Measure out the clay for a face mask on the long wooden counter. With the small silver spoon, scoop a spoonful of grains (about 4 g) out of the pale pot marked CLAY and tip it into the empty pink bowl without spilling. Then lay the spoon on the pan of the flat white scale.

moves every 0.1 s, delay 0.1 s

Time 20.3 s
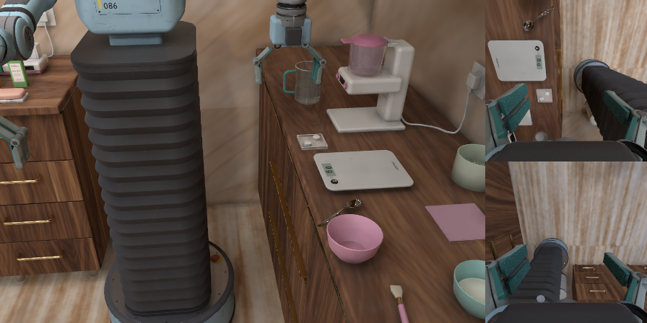C532 R385605413500600500400500491120e380566470 L524598489500600500400500491120e544513539

hold
L501499499
L504498494497498500500
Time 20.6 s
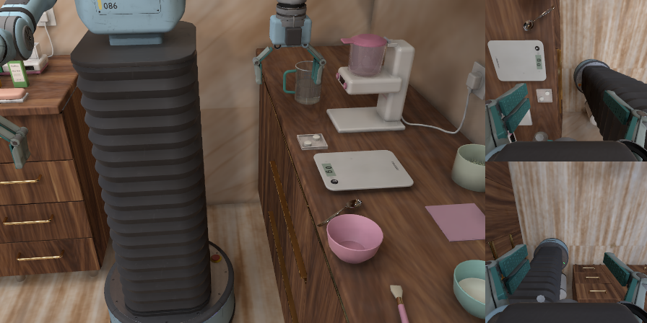C532 R385605413500600500400500491120e380566470 L524598489500600500400500491120e544513539

L510495487493496500500
L518492480490493500500
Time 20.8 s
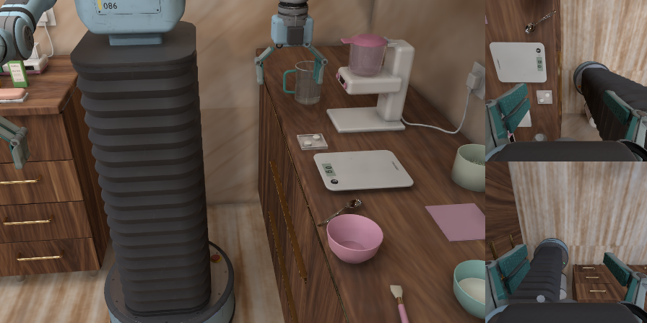C532 R385605413500600500400500491120e380566470 L526597486500600495401499488120e545515541

L526489473486490501500
L533486468483487501500
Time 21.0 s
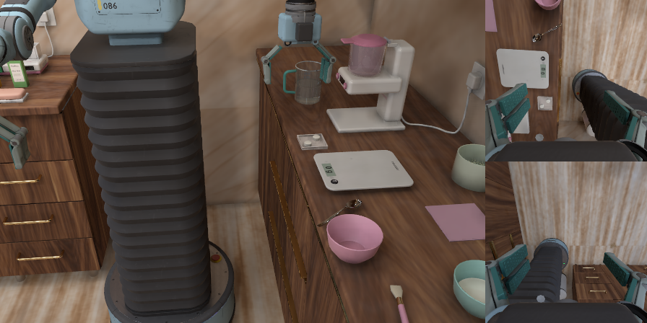C532 R385605413500600500400500491120e380566470 L532594481499599485402497481120e548520545

L541484465481483501500
L546484465480480502500
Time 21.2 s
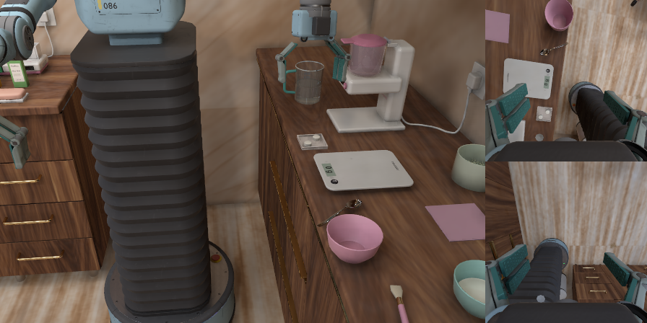C532 R385605413500600500400500491120e380566470 L538592475500597475404493473120e549523547

L549487466479477505500
L550494468480475507500e506565499
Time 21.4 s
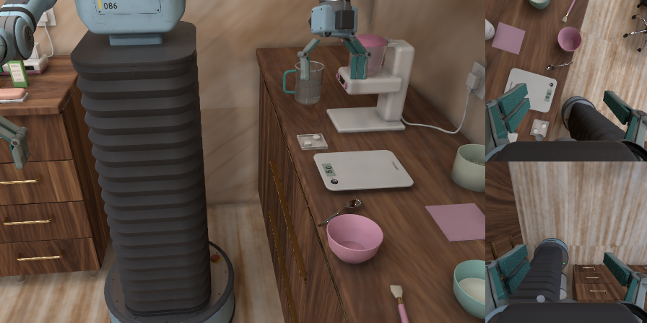C532 R385605413500600500400500491120e380566470 L549588468501592461410484460120e551532549

L545503468483474510500e500566488
L537513466485474513500
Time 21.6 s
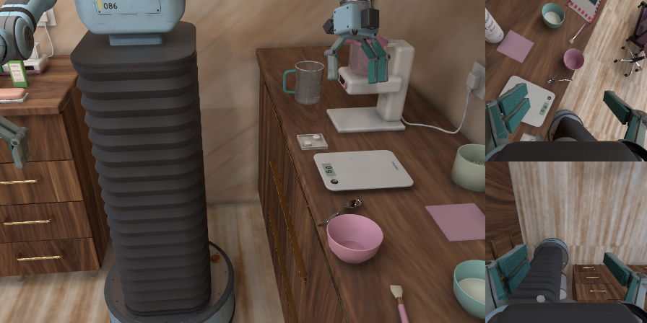C532 R385605413500600500400500491120e380566470 L562588460502585447424467444120e553554548

L523522462489476516500
L505530456493479519500
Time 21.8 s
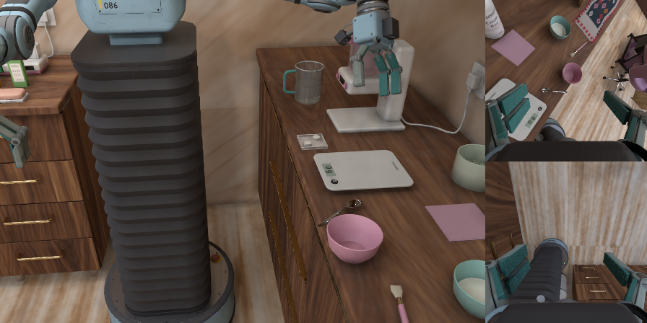C532 R385605413500600500400500491120e380566470 L567591454501581442435456437120e552560545

L485533451498482520500
L470531448503482520500
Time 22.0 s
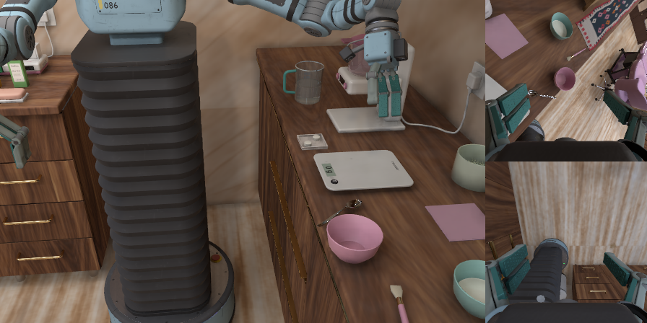C532 R385605413500600500400500491120e380566470 L565600441494579439458443430120e543576527

L466524454511478520500
L469514468518472518500
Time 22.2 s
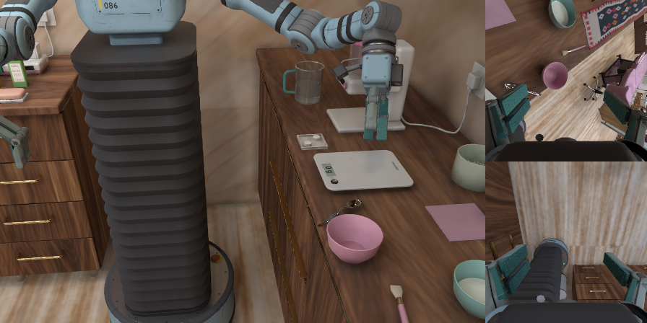C532 R385605413500600500400500491120e380566470 L559605433490581442473442423120e539578519

L474503483524468514500
L480494497526467509500
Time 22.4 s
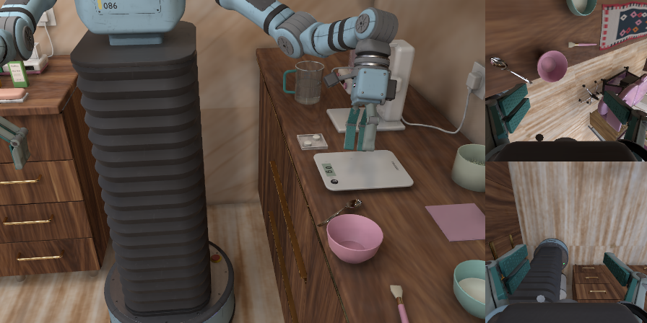C532 R385605413500600500400500491120e380566470 L553608427489588454499453412120e531575506

L483486506526468505500
L484481511524470501500
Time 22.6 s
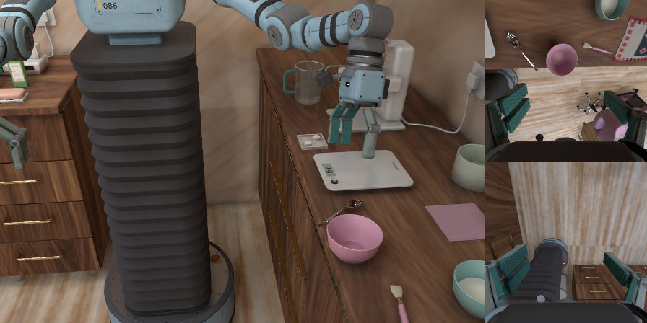C532 R385605413500600500400500491120e380566470 L549606427492595470524473407120e524568496

L486478513520474498500
L487478513517479496500
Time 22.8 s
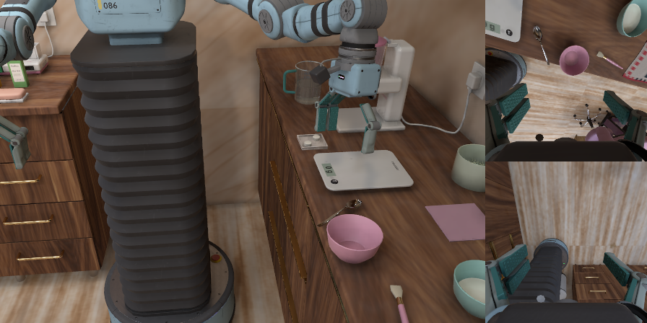C532 R385605413500600500400500491120e380566470 L545602430496599485544488411120e520560490

L490482511513485496500
L493486509509489497500
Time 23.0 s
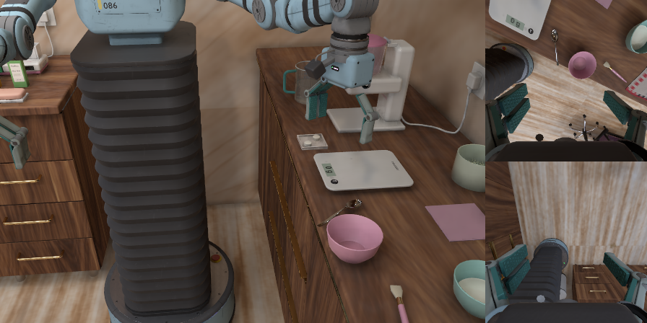C532 R385605413500600500400500491120e380566470 L543597432500600496556496417120e516555487

L497492505505494498500
hold
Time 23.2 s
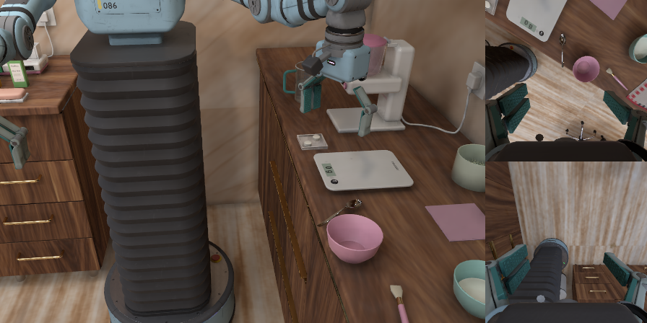C532 R385605413500600500400500491120e380566470 L542595434502600501561499421120e514551485

hold
hold
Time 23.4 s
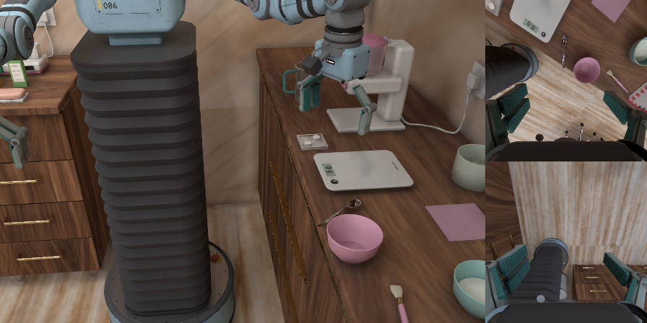C532 R385605413500600500400500491120e380566470 L542594434502600502562500421120e514549485

hold
L500500501
R499505501e500506500 L500504501e500507500
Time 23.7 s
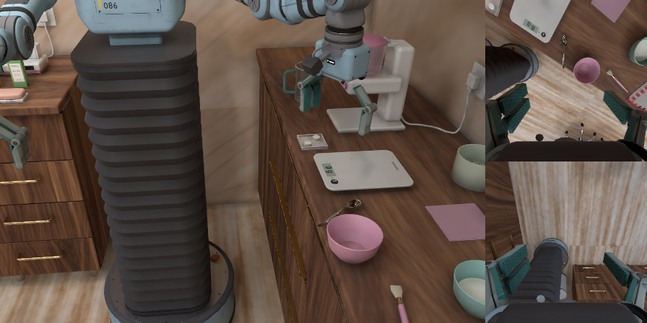C532 R385605413500600500400500491120e380566470 L542594434502600502562500421120e514550485

R500511501e500512500 L500511501e500513500
R500518500e500518500 L500518500e500519500
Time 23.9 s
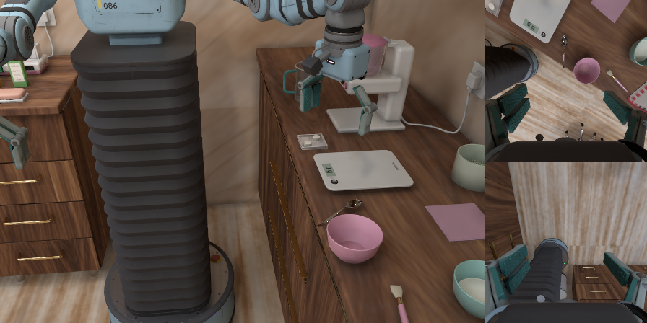C532 R385606413500600500400500491120e380569470 L542596434503600502562500421120e514552485

R500522499e500521500 L500523500e500523500
R500525500e500524500 L500525500e500525500
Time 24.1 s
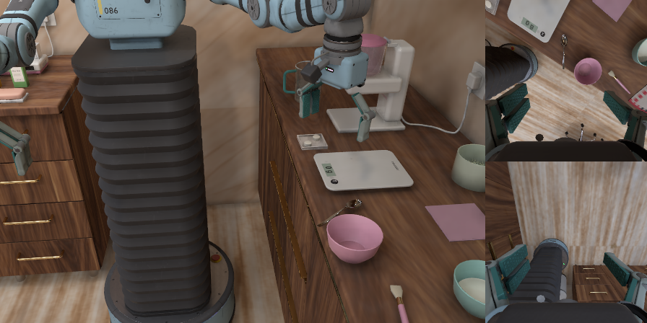C532 R385610413500600500400500491120e380571470 L542599434503600502562500421120e514555485

R500524500e500523501 L500523500e500523500
R500520500e500521500 L499520500e500520500
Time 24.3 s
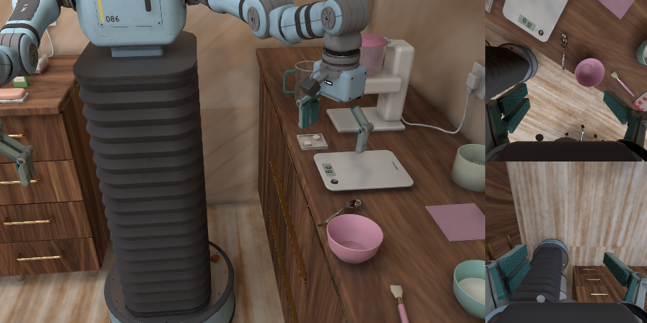C532 R385615413500600500400500491120e380576470 L542605434503600502562500421120e514560485

R500518501e500520500 L499518500e500520500
R500520501e500521500 L500519501e500521500
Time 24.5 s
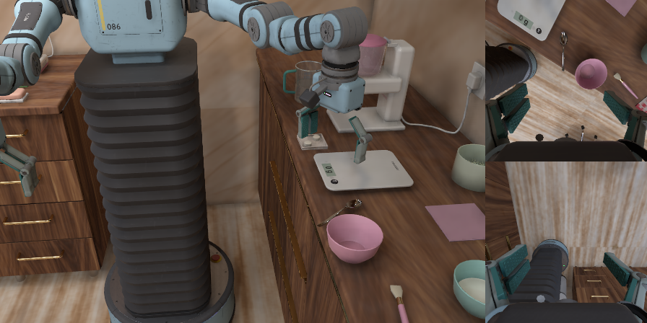C532 R385621413500600500400500491120e380583470 L542611434503600502562500421120e514568485

R500520500e500520500 L500519501e500520500
R500521500e500521500 L500521500e500521500
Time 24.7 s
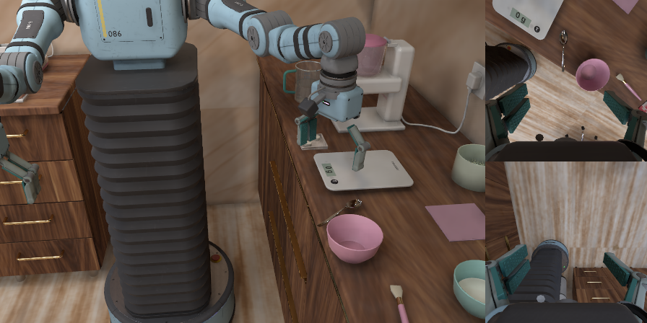C532 R385625413500600500400500491120e380586470 L542614434503600502562500421120e514570485

R500520500e500521500 L500521500e500520500
R500520500e500521500 L500520500e500520500
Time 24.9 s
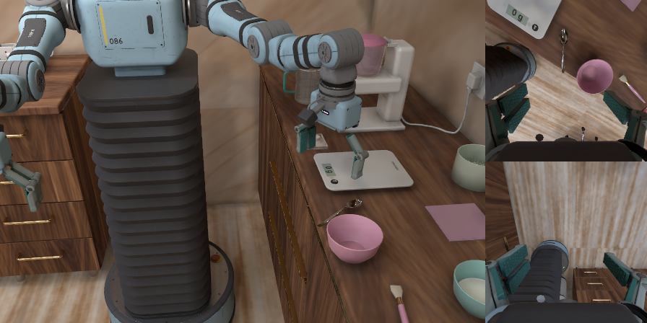C532 R385631413500600500400500491120e380593470 L542620434503600502562500421120e514577485

R500520500e500521500 L500520500e500521500
R500519501e500521500 L500519500e500520500
